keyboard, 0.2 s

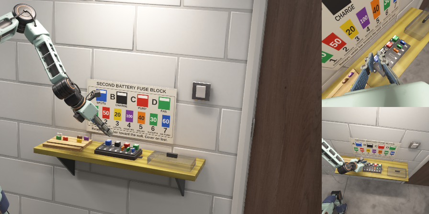R -198 527 1699, 55 71 44, 62 0 -78, 15. Base. Camera 1355, 1 23 97, 100 -6 0

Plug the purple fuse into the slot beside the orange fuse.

> a17 w13 e8
